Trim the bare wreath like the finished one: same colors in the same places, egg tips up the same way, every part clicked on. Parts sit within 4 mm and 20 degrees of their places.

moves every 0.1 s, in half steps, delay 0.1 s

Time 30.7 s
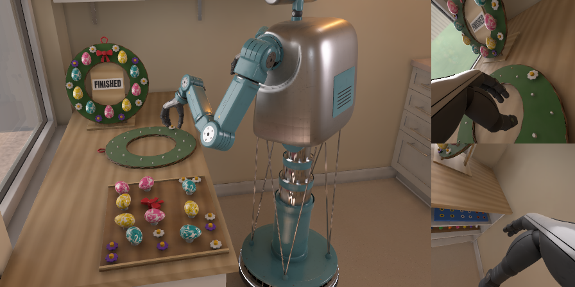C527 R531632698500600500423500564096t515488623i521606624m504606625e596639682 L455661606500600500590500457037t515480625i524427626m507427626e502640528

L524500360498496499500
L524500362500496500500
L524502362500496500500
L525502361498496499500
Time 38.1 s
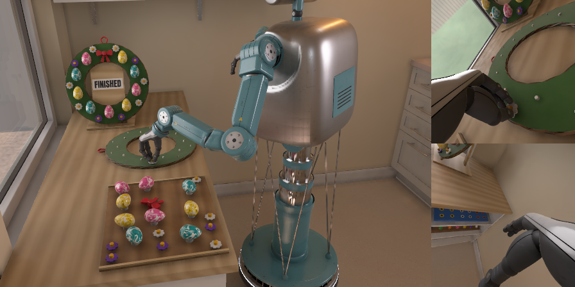C527 R531632698500600500423500564096t515488623i521606624m504606625e596639682 L437673560500600500591500459009t514467624i524442626m507443625e516633506

L501486498t501514500i499485499m500484501
L505470497t500509500
L520454485500502500500
L540446470500506500500i500499500
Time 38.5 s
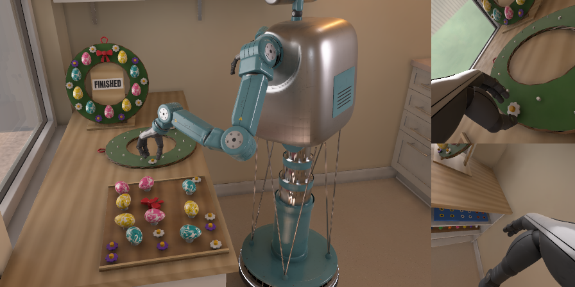C527 R531632698500600500423500564096t515488623i521606624m504606625e596639682 L439668559500600500591500458037t515479624i524427625m507427625e516631504

L569458450500510500500
L593476434500514500500
L606490421500516500500
L610498419498516499500e640446464
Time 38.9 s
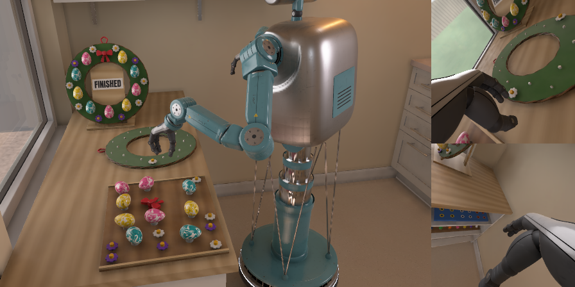C527 R531632698500600500423500564096t515488623i521606624m504606625e596639682 L459661545499600500586501449038t515480624i524427626m507427625e536623493

L606502421498514499500e641446485
L599502426500514500500e637464516
L580502439500512500500e607482533
L557506459498508499500e572486525
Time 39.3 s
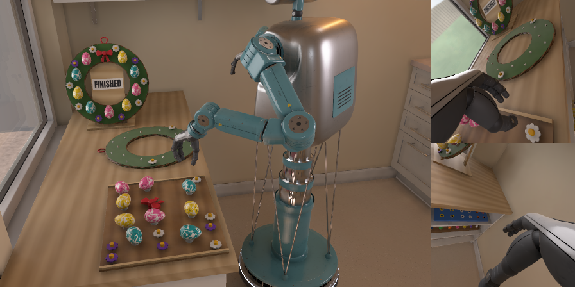C527 R531632698500600500423500564096t515488623i521606624m504606625e596639682 L476661532499600500581501442038t515480624i524427626m507427625e563615495

L529512477500504497500e534490512
L510516490e510496503
L503512500
hold
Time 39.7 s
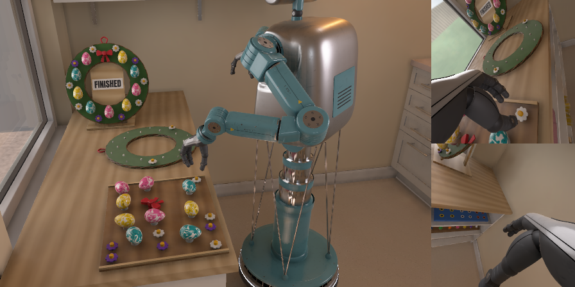C527 R531632698500600500423500564096t515488623i521606624m504606625e596639682 L480664529500600500580500440038t515480624i524427626m507427625e568614497

hold
hold
L498516499502500504500t500495500i500505500m500505500
L500532497505500509500
L501542498507500511500t500495500i500506500m500506500
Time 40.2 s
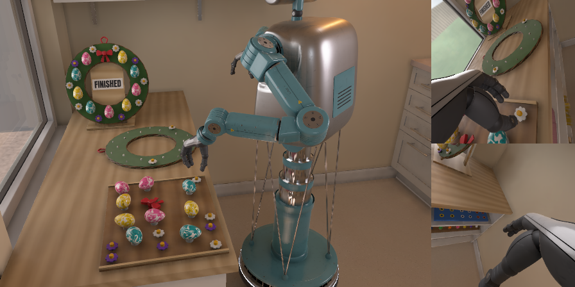C527 R531632698500600500423500564096t515488623i521606624m504606625e596639682 L480666529498600501580502441033t515478624i524429626m507429626e569615499

L501544498508500509500t500496500i500506500m500506500
L500536500t500496500i500506500m500506500
L500526500t500496500i500506500m500506500
L500512500t500496500i500506500m500506500
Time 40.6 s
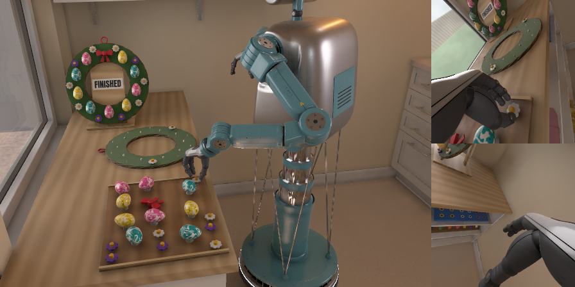C527 R531632698500600500423500564096t515488623i521606624m504606625e596639682 L480674529493600505580509441021t515473624i524437626m507437626e571617502

Lt500496500i500506500m500506500
Lt500496500i500506500m500506500
Lt500495500i500506500m500506500
L500504500t500495500i500507500m500506500
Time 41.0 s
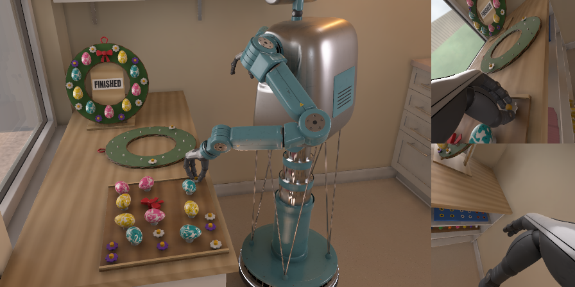C527 R531632698500600500423500564096t515488623i521606624m504606625e596639682 L480675529493600505580508441009t515468624i524444626m507444626e571617502

L500506500t500495500
Lt500496499i499503499m499502499
L501508498t501492497i498503498m499503498
Li499502498
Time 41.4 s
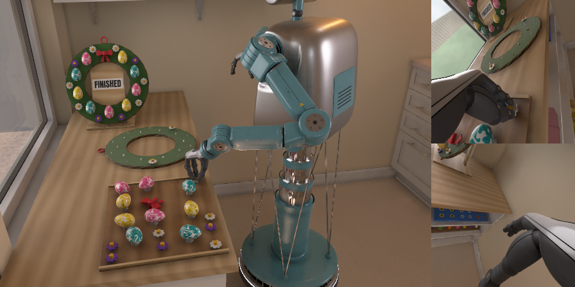C527 R531632698500600500423500564096t515488623i521606624m504606625e596639682 L480675529493600505580509441005t515468625i524448626m506448625e571617502

Li500501499
Li500501499m500502499
L501504498i499502498
L500490500
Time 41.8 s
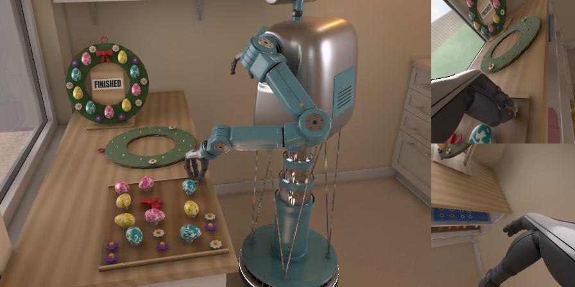C527 R531632698500600500423500564096t515488623i521606624m504606625e596639682 L480675529493600505580509441004t515468624i524449626m506448625e571617502

L497472503
L488448524500502500500t501493498i500499499
L477434548498502499500t501495499i500499499m500501499e468514489
L461438579497504497500i500499499e432538491
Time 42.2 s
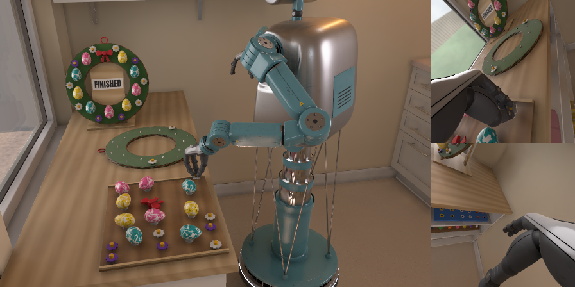C527 R531632698500600500423500564096t515488623i521606624m504606625e596639682 L479668532494600505580508440003t514467624i523450625m506448625e568617500

L445450605497504495500i500499499e393562498
L439470620497504495500e365572511
L438488624497504495500t501493498i500499499e354570531
L436498626497504495500t501494499e353562548
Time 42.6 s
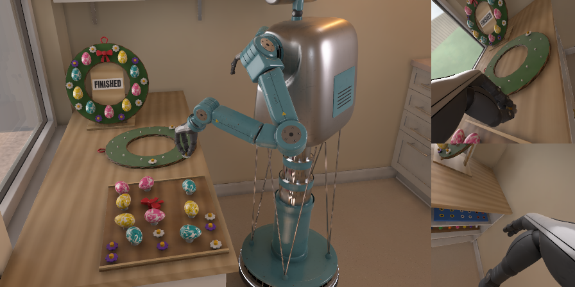C527 R531632698500600500423500564096t515488623i521606624m504606625e596639682 L468659554497600502578504438003t514468624i523450625m506448624e543631502

L435500628497506497500t501493498i500499499e356550566
L437500629498506499500i500499499m500502499
L437498629498506499500t502492498i500500499
L438498627i500500499m500503499
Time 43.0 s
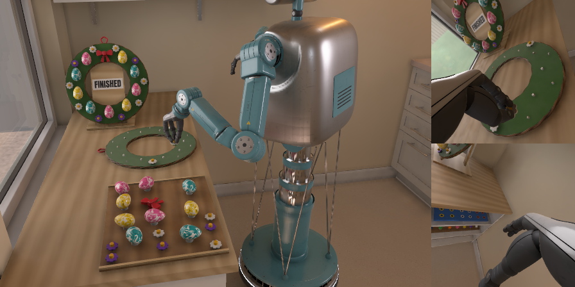C527 R531632698500600500423500564096t515488623i521606624m504606625e596639682 L454659580500600500576500435003t514467624i523450625m506448625e514639517

L438500627501506498500i500500499
L439500629503506500500i500500499
L438500630503506500500
L438500630502506501500e444488622
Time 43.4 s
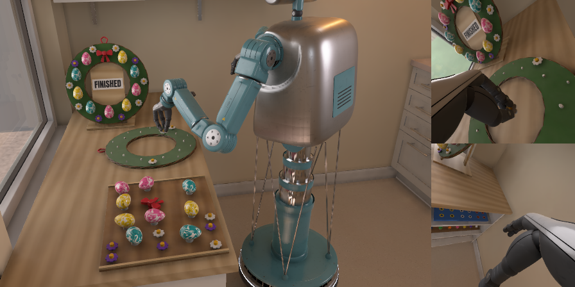C527 R531632698500600500423500564096t515488623i521606624m504606625e596639682 L441659605501600499574499433003t514467624i523450625m506448625e496639540

L438500630503506503500
L442500628504506501500
L446502621503506500500
L457516597
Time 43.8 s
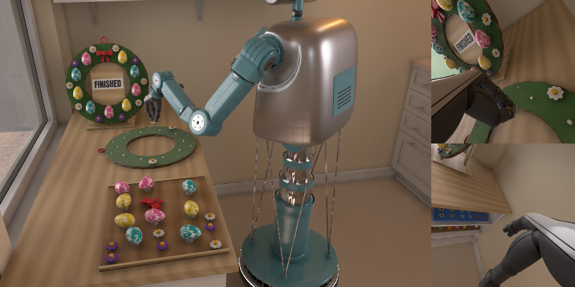C527 R531632698500600500423500564096t515488623i521606624m504606625e596639682 L428659631501600499571499430003t514467624i523450625m506448625e486632564

L470530568503504503500
L487538538
L496536517
L501524506t501494498i500499499m500502499
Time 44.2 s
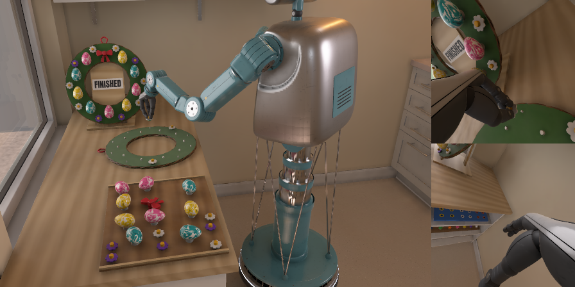C527 R531632698500600500423500564096t515488623i521606624m504606625e596639682 L422664643500600499570500429003t514467624i523450625m506448625e484629572

L502510501i500498499
Lt501495499
Li500500499
hold
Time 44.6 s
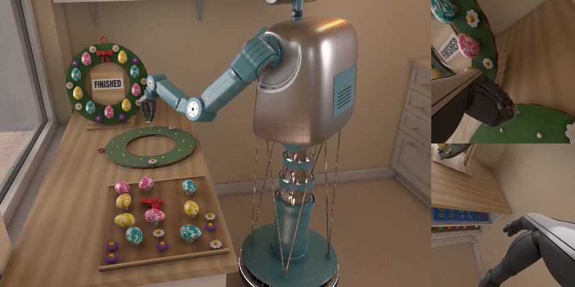C527 R531632698500600500423500564096t515488623i521606624m504606625e596639682 L422667643500600500570500428004t515467624i523448625m507447625e485630572

L499506502500492500500
L497514503500480500500
L499522504500476500500e505502507
L499522504500482500500e500498500
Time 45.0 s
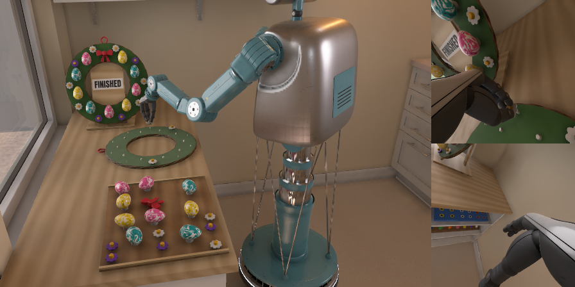C527 R531632698500600500423500564096t515488623i521606624m504606625e596639682 L422668644500600500576500435004t515466624i524448625m507447625e486630573

L497520500500490500500e497498497
L500516500
L500514500i500502499
L500514500
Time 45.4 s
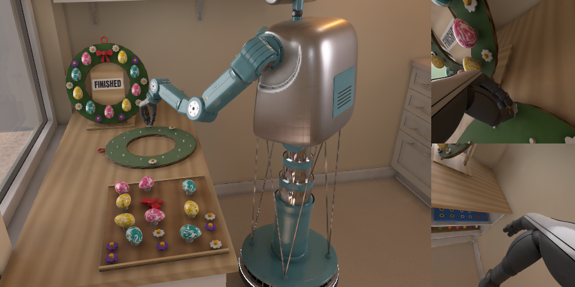C527 R531632698500600500423500564096t515488623i521606624m504606625e596639682 L422672644500600500580500440004t515467624i524448625m507447625e486630573

L500514500
L500518500t500493498i499502499m499504498
L500520500t500492498
hold
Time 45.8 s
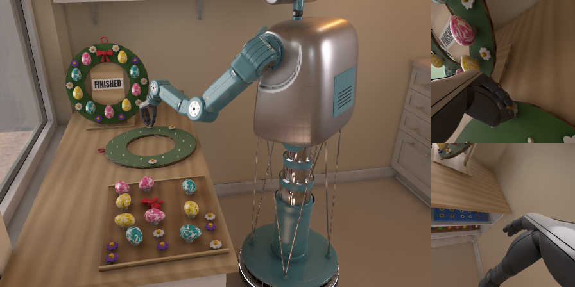C527 R531632698500600500423500564096t515488623i521606624m504606625e596639682 L422673644499600500580501440003t515467624i524449625m506448625e486630573

L501516498t501492498
L501508498
L503502497
L501498498
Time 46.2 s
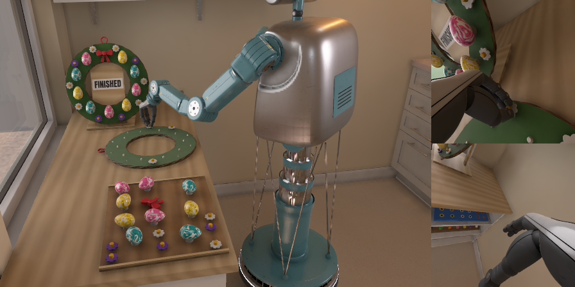C527 R531632698500600500423500564096t515488623i521606624m504606625e596639682 L421673644500600500580500440003t515466624i524448625m506448625e486630573

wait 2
Lt500497499i500502499m500502499
L502500501t500501500i500501500m500500501
Li500499500m500499500
L501498498t500502500i500498500m500498500
L501486498t500502500i500497500m500497500
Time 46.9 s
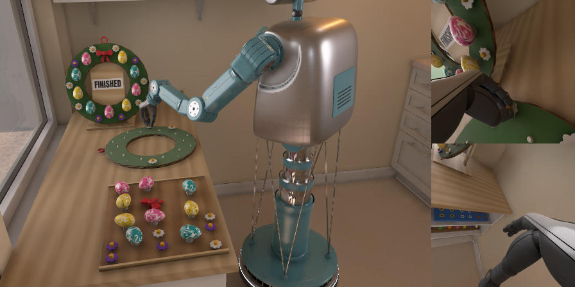C527 R531632698500600500423500564096t515488623i521606624m504606625e596639682 L422673644500600500580500440005t515467624i524447625m506446626e486630573

L502470494500498500500t500503500i500497500m500497500
L505452475500492500500t500508500i500489500m500489499
L509448448500484500500t500513500i500484500m500484500
L513460410500474500500i500485500m500485500
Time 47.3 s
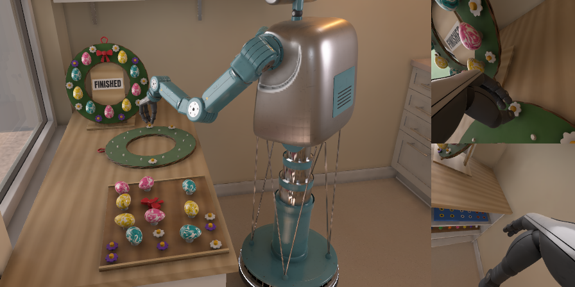C527 R531632698500600500423500564096t515488623i521606624m504606625e596639682 L423666641500600500582500443018t515472624i524439625m506438625e486631568

L519476384500468500500t500506500
L522490366498462499500t501501500
L524498360498460499500
L525502358498460499500
